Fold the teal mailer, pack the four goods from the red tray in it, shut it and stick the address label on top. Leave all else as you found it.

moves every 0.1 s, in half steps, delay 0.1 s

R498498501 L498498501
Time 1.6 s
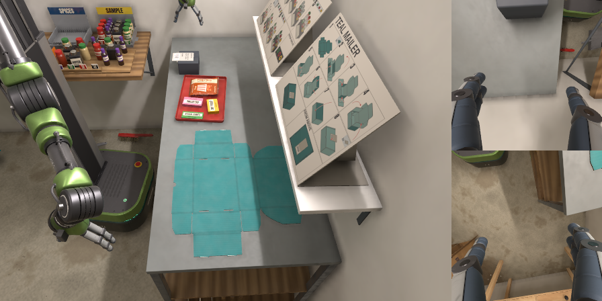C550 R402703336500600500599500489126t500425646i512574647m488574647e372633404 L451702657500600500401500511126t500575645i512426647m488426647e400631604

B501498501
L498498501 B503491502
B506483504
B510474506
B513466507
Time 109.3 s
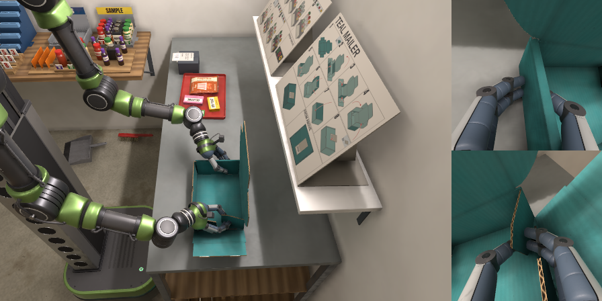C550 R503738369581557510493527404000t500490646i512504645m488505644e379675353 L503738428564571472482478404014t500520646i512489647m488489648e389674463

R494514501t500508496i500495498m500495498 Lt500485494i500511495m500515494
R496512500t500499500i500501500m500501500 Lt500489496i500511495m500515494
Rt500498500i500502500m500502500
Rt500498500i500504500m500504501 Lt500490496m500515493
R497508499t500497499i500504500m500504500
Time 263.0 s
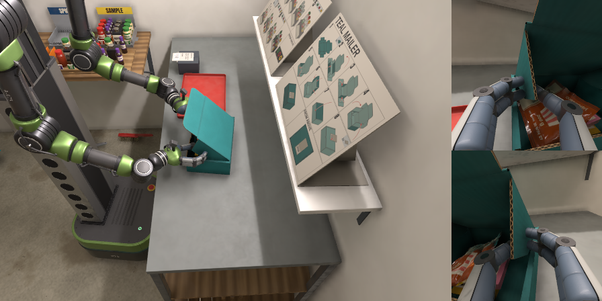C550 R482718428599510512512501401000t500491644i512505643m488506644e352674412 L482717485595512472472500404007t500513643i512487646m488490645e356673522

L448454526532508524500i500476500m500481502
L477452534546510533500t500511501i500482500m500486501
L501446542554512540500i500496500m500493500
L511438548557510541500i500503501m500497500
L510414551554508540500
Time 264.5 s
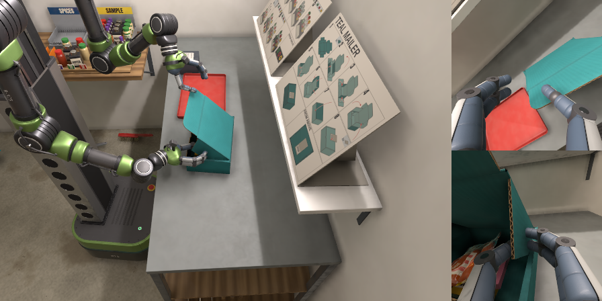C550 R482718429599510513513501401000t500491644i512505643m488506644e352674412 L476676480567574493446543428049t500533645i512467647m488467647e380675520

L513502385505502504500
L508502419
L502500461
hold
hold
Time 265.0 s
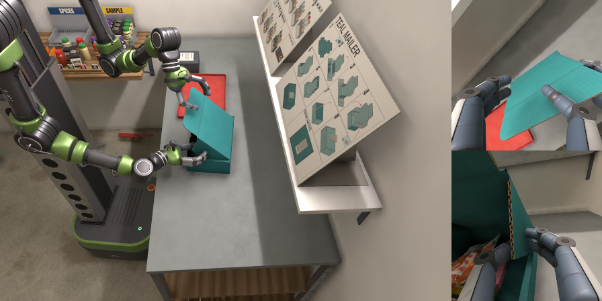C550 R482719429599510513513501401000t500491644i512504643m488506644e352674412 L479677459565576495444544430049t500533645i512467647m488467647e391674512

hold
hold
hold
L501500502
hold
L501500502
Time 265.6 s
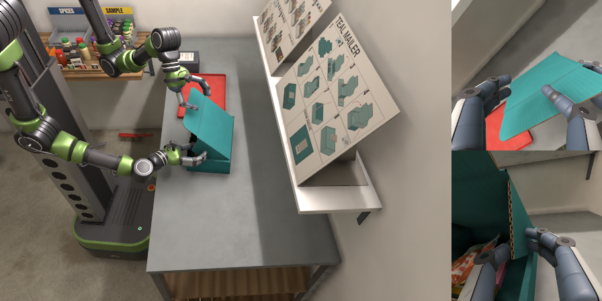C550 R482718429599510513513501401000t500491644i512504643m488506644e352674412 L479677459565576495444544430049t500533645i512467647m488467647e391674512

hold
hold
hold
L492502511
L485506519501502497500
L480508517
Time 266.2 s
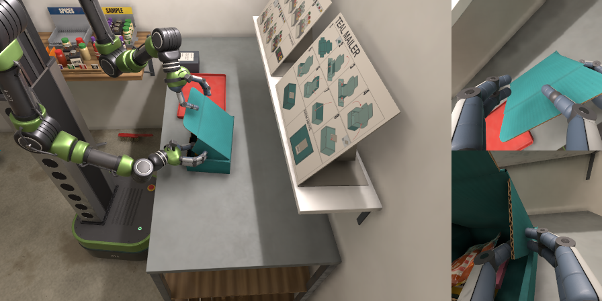C550 R482719429599510513513501401000t500491644i512504643m488506644e352674412 L479677459565576495444544430049t500533645i512467647m488467647e391674512

L477510512502504499500
L475512504503504501500
L472518503504504500500
L473522500506506499500
R496502502 L475526499508510498500
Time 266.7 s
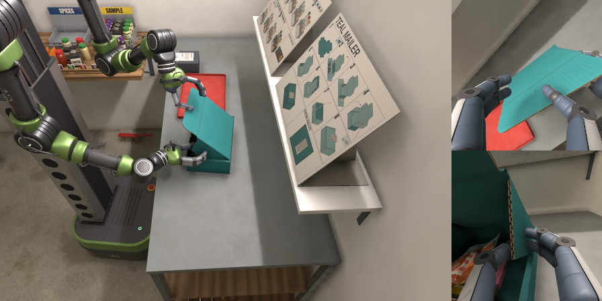C550 R482719429599510513513501401000t500491644i512504643m488506644e352674412 L474680461566575494442546433049t500533645i512467647m488467647e386675515

L477534498513514498500t500501500
R496500502 L481542498515516499500
R496498502 L487550497516516496500t500502500
R496496502 L495558498516518496500
L507560496517520498500t500505501
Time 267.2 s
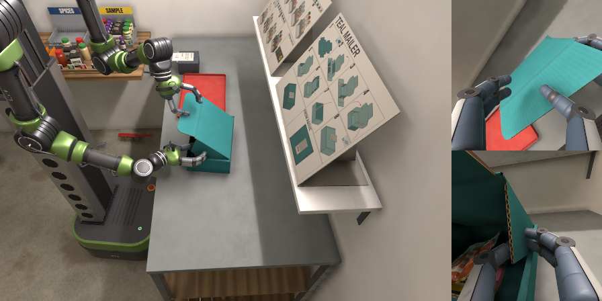C550 R481719429599510513513501401000t500490644i512504643m488506644e352674412 L470688461566575494436552443046t500530645i512467647m488467647e381675518

L519560493519520502500t500507502
L532554493518520504500t500508502
L540548491517518507500t500508502
L543538492515516508500t500508502
L541528492513514509500t500507501
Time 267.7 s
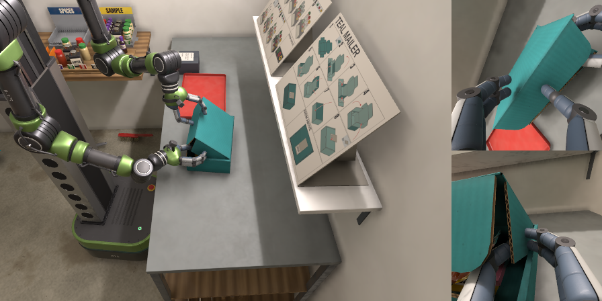C550 R481719429599510513513501401000t500490644i512504643m488506644e352674412 L475699459563577494427556461050t500534646i512467647m488467647e384675515

L538518494512512510500
L531512495509510509500t500501500
L523506497507508510500t500499500
L517502498505504511500t500497500
L508500498499500512500t500496500
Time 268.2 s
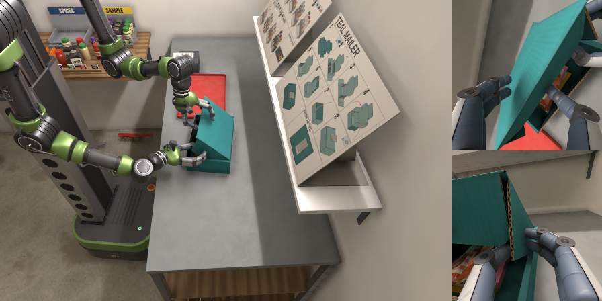C550 R481719429599510513513501401000t500490644i512504643m488506644e352674412 L482703458556583495420553472055t500539646i512467647m488467647e394673510

L500502500494496514500t500495500
L498502501492496511500t500495500
Rt500522488i500478488m500494498 Lt500495500
hold
Lt500496500
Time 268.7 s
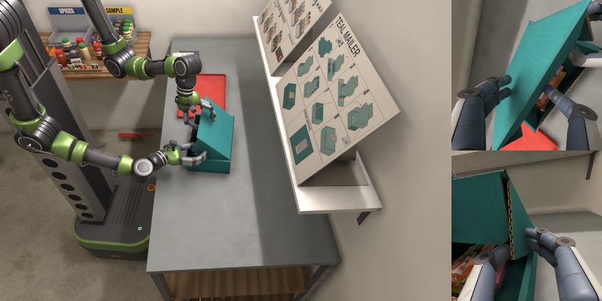C550 R482719429599510513513501401000t500491644i512504643m488506644e352674412 L482704457549587493416545469051t500535646i512467647m488467647e398672508

L502498499t500496499
Rt500517491i500483491m500495498
R496500500t500506497i500494497m500498499
Rt500499500i500501500m500501500
Rt500498500i500502500m500502500
R490502503t500497500i500503500m500504500
R464502509t500496500i500504500m500504500
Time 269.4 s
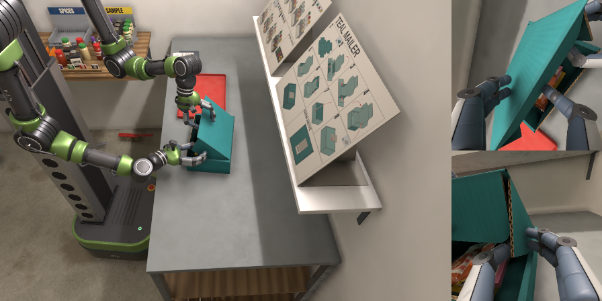C550 R481719429599510513513501401002t500488644i512507644m488507644e352674412 L482703457549587493416545469049t500533645i512467647m488467647e398672508

R438502514499502503500t500492500i500511501m500509501
R420502507499504507500t500493501i500512502m500509502
R425498489498506510500i500510502m500508502
R454492454497508517500i500505502m500505501
R491486426496506527500t500499501 Lt500500501
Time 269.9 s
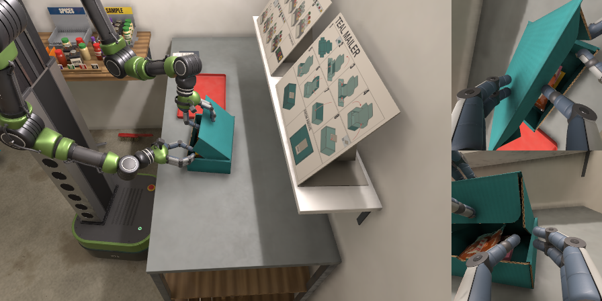C550 R468719429598515510510501401021t500480645i512519646m488517646e340671413 L482703457549587493416545469048t500532645i512467647m488467647e398672508

R545472425492494547500m500502500 Lm500501500
R590462438489482562500t500499500
R622454453486474574500
R633456466487474581500
R628464504500482583500
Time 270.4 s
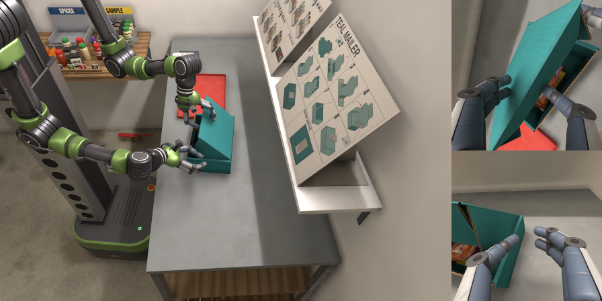C550 R482713416583552517521500402024t500479645i512520647m488520646e353674415 L482703457549587493416545469049t500533646i512467647m488467647e398672508

R615476549514492580500
R597488592528504573500 Lt500500499
R581498614535514565500
R562512612534518554500
R547522597531516543500
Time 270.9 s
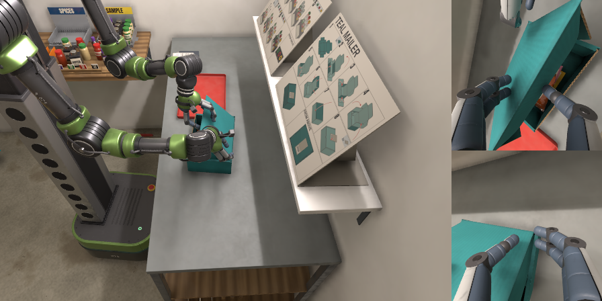C550 R505711430543585531516526405024t500479645i512520647m488520646e396671407 L482703457549587493416545469050t500534645i512467647m488467647e398672508

R527536565521510528500 L498500501498498501500t500499501
R509542536 L498500501496498502500
R498534514 L498500501495496503500
L496502500495496503500m500502499
R495506503 L489508501497498504500
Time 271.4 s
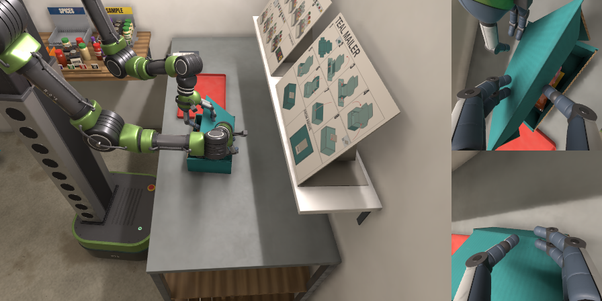C550 R510718441531587538505539408024t500479645i512520647m488520646e408666408 L482703457548587492416543467050t500534646i512467647m488466647e398672508

R494504501 L483514502501500502500
R492504502m500501501 L478524505504502494500
R492504502 L475530504505502484500m500504500
R490504503 L477532503502502479500m500505500
R490504503 L479528504500500478500
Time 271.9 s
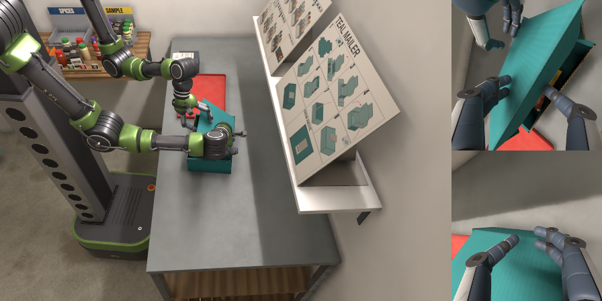C550 R510718441531587538505539408023t500479645i512520647m488519646e407667408 L479707457552585493418547468052t500535646i512467647m488465646e394673510

L488520504499500485500t500498499m500506499
Rm500502501 Lm500506499
Lt500497499m500507499
Rm500503501 Li500501500m500504500
Rm500503502 L498500501t500494499i500504499m500505500
L498500501t500493499i500505499
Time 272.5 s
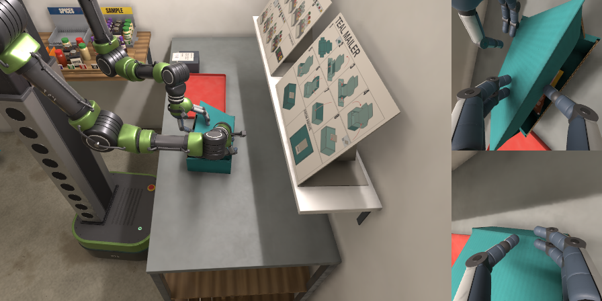C550 R509718441531587538505539408023t500479645i512520647m488519646e407667409 L477710458559581493422554469052t500535645i512467647m488466646e387674514

Rm500504502 Lt500494499
R496504502 L496504502499500498500
R499504503 L495508503m500505499
R498506501m500505501 L492514502498500496500
R496506502 L490516503t500496500
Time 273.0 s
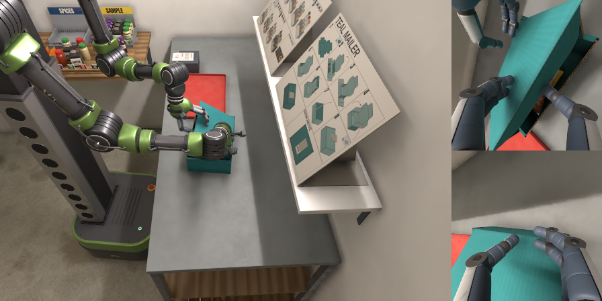C550 R509718441531587538505539408023t500479645i512520647m488519647e407667408 L476711458559580493422555469048t500533645i512472646m488464647e387675514

L490516503499498503500t500498500i500499500m500505500
Rm500506502 L490512503501498511500m500504500
R495506503m500506502 L483510502505502513500t500499500i500498500
Rm500506502 L476508501508504512500
R494506501m500507502 L470508502508504512500t500497499i500501500m500507499
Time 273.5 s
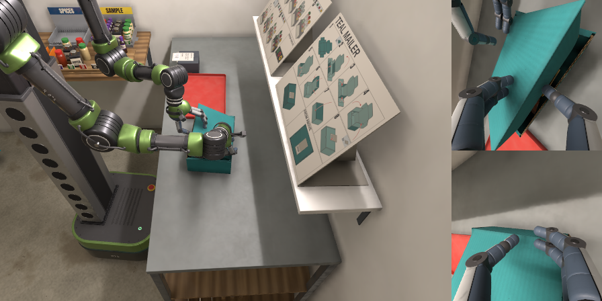C550 R509718441531587538505539408023t500479645i512520647m488519646e407667409 L474714458557582493421552470050t500534645i512471646m488463647e386675514

R492506502 L468508503505502511500t500496499i500502500m500510499
L471514501502500508500t500501500i500498500m500505499
L474522502501500506500i500497501m500505500
R492494497m500507503 L483524502
R492492497m500507503 L489516501m500505500
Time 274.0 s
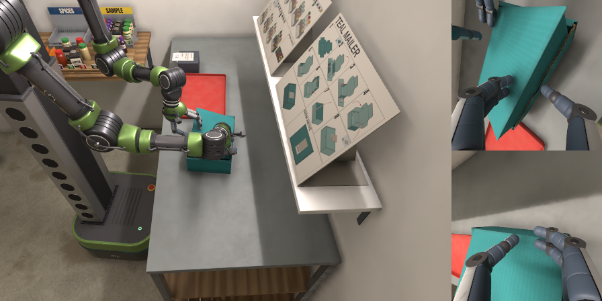C550 R509719441531587538505539408023t500479645i512520647m488519646e406667409 L468717458551586496417548473049t500533645i512470646m488464647e385675515

Rm500507502 Li500499500m500506499
hold
Rm500503500 L498500501m500507499
Rm500502500 Lm500507499
Rm500501500 Lm500507499
R498498501m500500499 Lm500508499
Rm500499499
